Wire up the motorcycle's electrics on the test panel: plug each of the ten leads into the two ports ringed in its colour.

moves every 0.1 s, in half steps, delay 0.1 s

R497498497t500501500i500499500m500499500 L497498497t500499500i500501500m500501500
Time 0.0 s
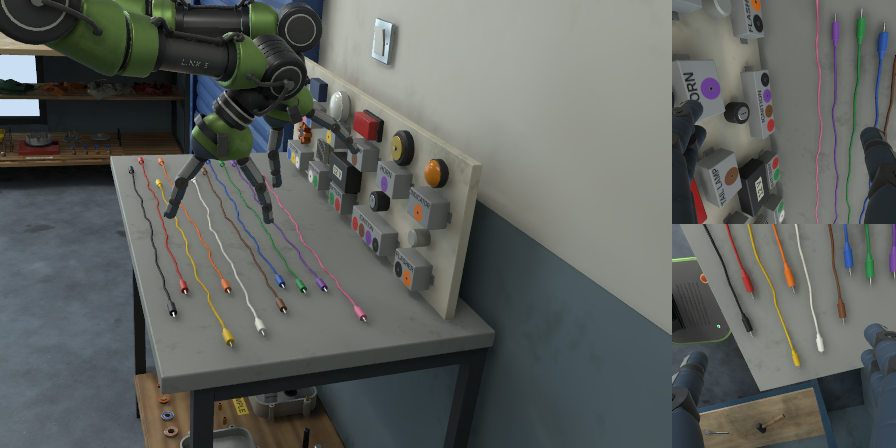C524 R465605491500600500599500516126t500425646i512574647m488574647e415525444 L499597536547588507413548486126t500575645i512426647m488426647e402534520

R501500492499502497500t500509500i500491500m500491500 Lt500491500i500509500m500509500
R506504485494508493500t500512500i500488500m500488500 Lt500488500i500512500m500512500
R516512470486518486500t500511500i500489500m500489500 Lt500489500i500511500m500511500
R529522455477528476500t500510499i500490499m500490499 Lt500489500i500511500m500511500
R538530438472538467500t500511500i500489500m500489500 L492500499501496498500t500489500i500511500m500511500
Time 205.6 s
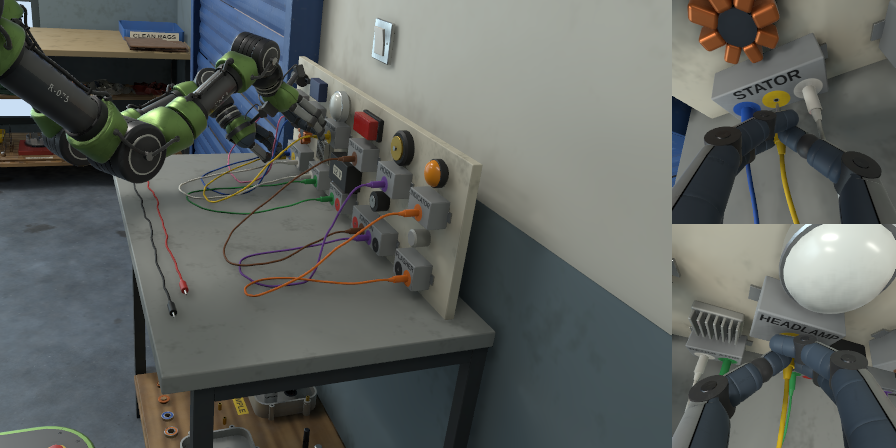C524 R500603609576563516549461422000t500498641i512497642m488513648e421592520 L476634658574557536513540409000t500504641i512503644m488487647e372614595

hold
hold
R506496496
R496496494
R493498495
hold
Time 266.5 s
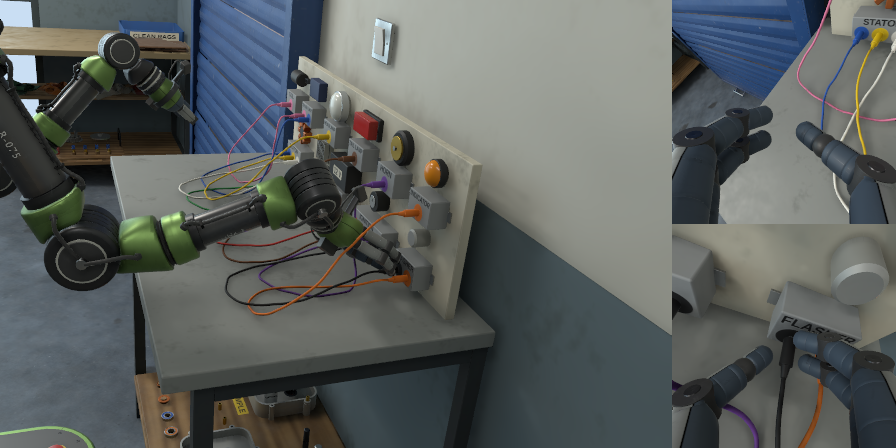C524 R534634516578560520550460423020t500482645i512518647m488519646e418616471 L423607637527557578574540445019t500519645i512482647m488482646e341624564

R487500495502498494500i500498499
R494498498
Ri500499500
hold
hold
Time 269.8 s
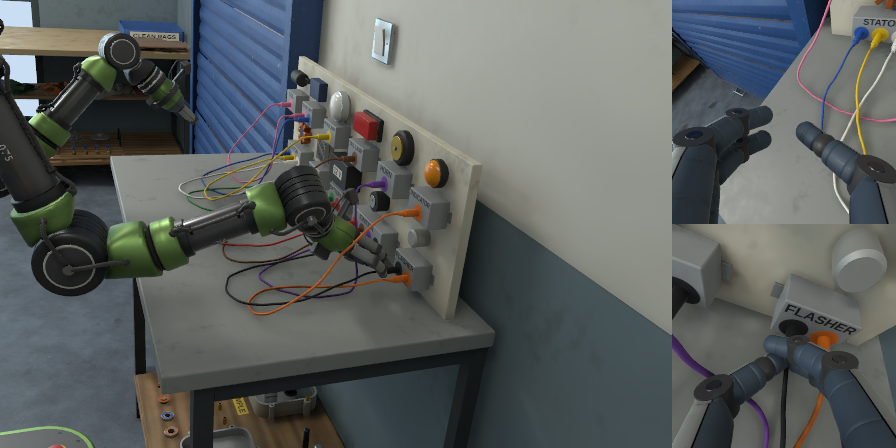C524 R532635516579557522550460423000t500499642i512493642m488510647e415617470 L423607637527557578574540445019t500519645i512482647m488482646e341624564

Rt500519489i500491495m500477489
Rt500515492i500494497m500480491
Rt500519489i500491494m500477489
Rt500522486i500487492m500475487
Rt500525483i500485490m500472485
Rt500528480i500482488m500469483
R498498499500500500500t500529479i500481487m500468482
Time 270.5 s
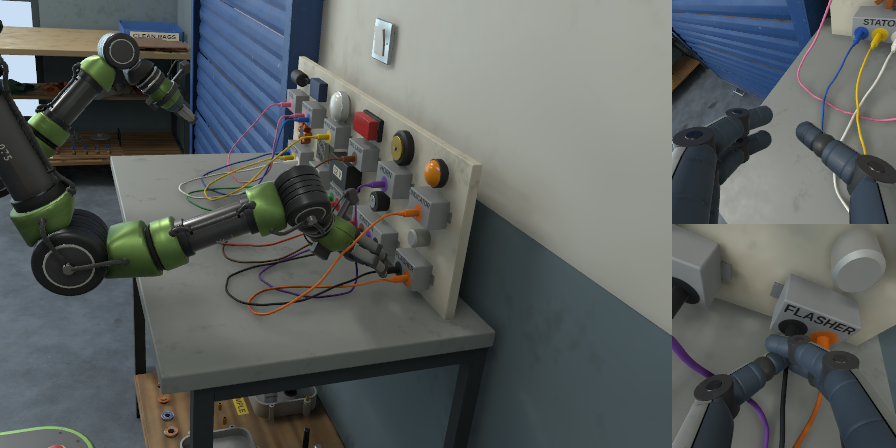C524 R532635516579557522550460423000t500499643i512493643m488510648e415617470 L423607637527557578574540445019t500519645i512482647m488482646e341624564

Ri500482487
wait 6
Rt500528479i500483488m500469482
R500498500t500517488i500494494m500478488
R503500499501500498500t500497499i500512502m500496496
Rt500483503i500522504m500507499
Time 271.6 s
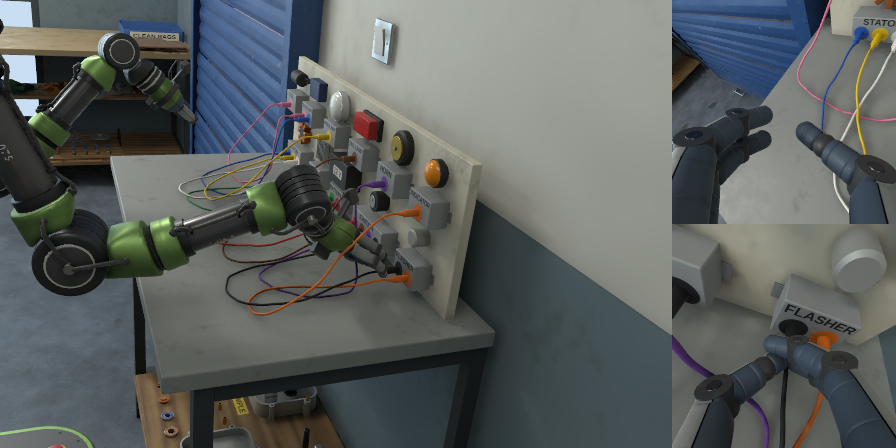C524 R532635516579558522550460423000t500499643i512493642m488510648e415617470 L423607637527557578574540445019t500519645i512482647m488482646e341624564

Rt500481503i500522504m500509499
Rt500480504m500510500
Rt500491502m500505501
Rm500501501
R494496498t500501500
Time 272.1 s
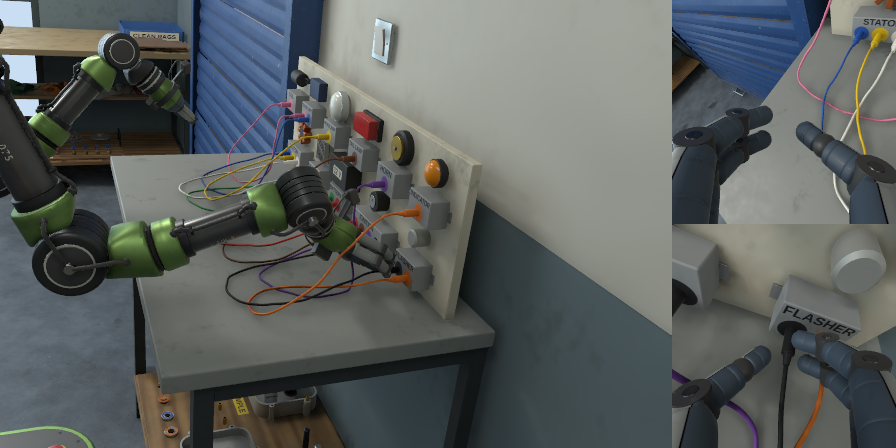C524 R532635516579557522550460423020t500480645i512516646m488519646e415617470 L423607637527557578574540445019t500519645i512482647m488482646e341624564

R485484494
R471466491
R449430482
R431396474500504500500
R418368469500518500500
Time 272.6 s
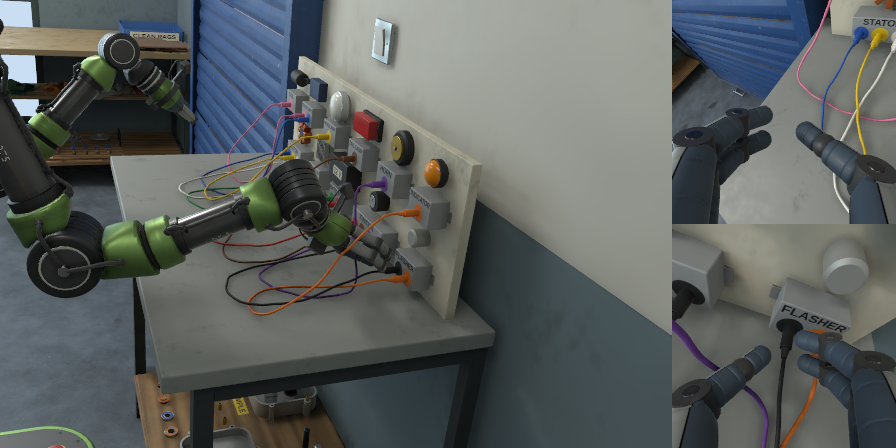C524 R527628514579557522550460423020t500480645i512517646m488518647e412618469 L423607637527557578574540445019t500519645i512482647m488482646e341624564

R413358470500536500500
R408366472500554500500
R403386474500568500500
R393414472500574500500
R381444470502578501500
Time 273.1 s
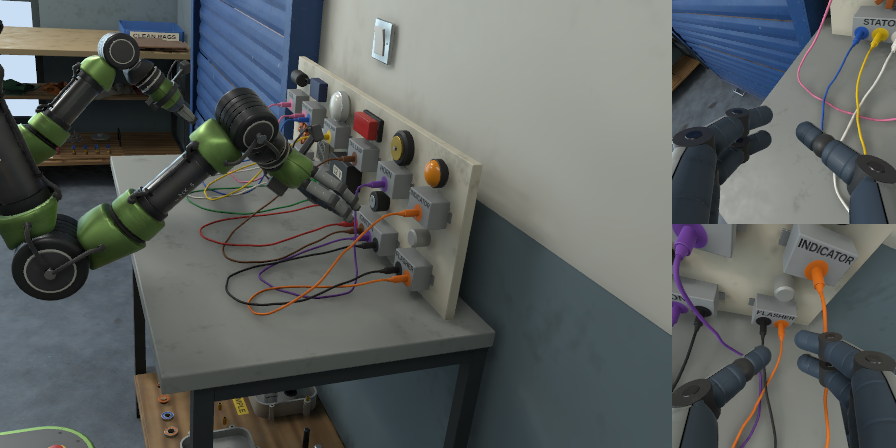C524 R512605508582557502530460414020t500481645i512517646m488518647e407620471 L423607637527557578574540445019t500519645i512482647m488482646e341624564

R368476464502574501500
R361502464501566498500
R370526465501548498500
R390540469501530498500
R423544476
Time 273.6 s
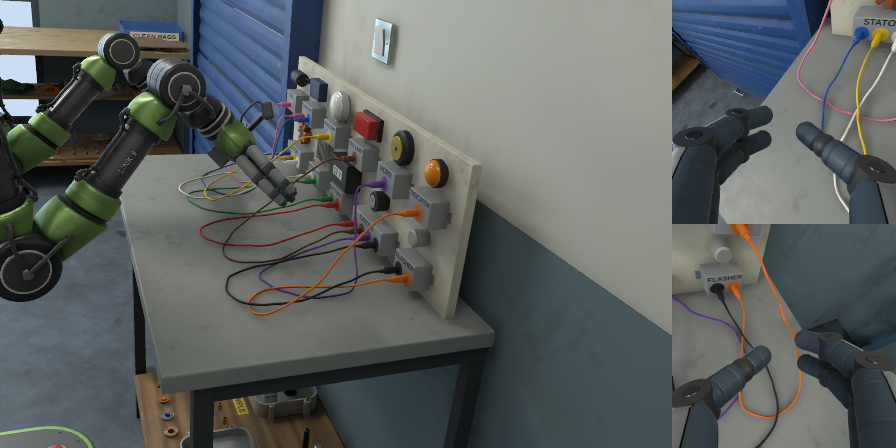C524 R484601501573557463485460409020t500481645i512517646m488518647e389623468 L423607637527557578574540445019t500519645i512482647m488482646e341624564

R452538485
R475526492
hold
hold
hold
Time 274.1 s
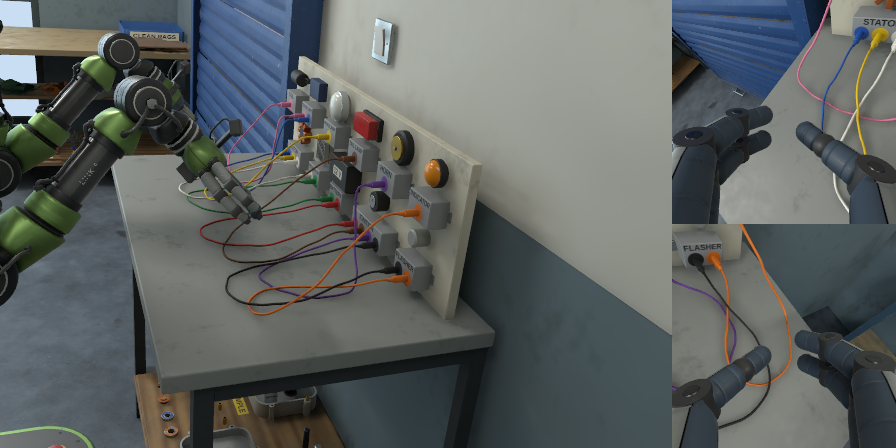C524 R476607498572557460481461410020t500481645i512517646m488518647e382624463 L423607637527557578574540445019t500519645i512482647m488482646e341624564

hold
hold
hold
hold
hold
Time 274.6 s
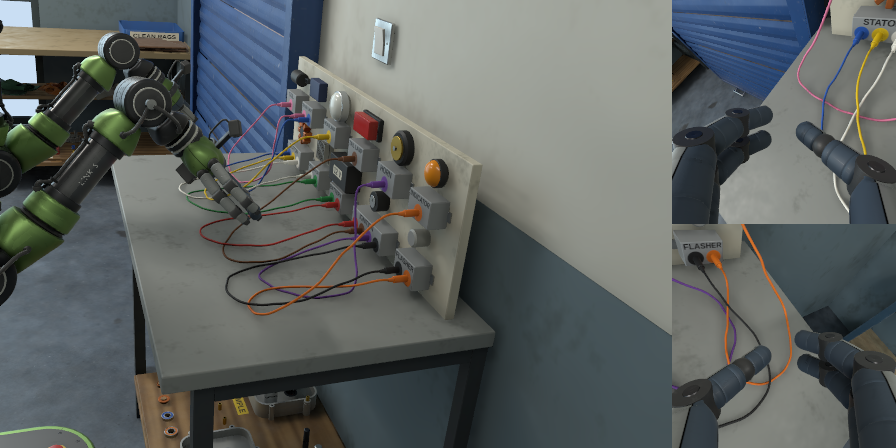C524 R476607498572557460481460410020t500481645i512517646m488518647e382624462 L423607637527557578574540445019t500519645i512482647m488482646e341624564

hold
hold
hold
hold
hold
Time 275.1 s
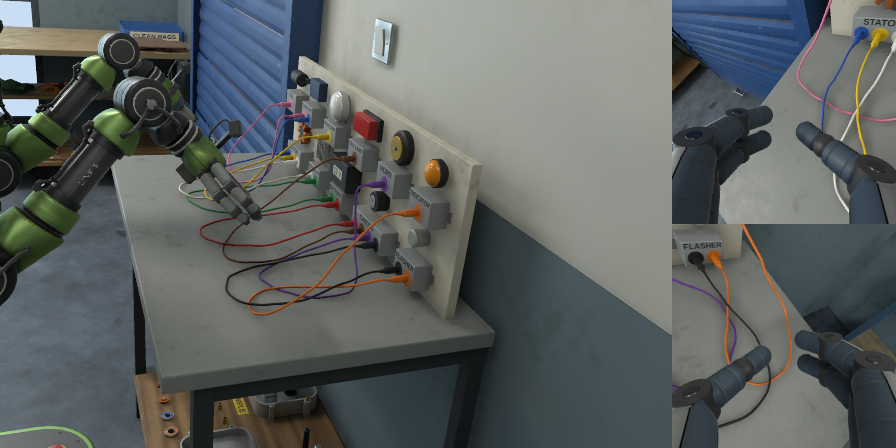C524 R476607498572557460481460410020t500481645i512517646m488518647e382624462 L423607637527557578574540445019t500519645i512482647m488482646e341624564

done
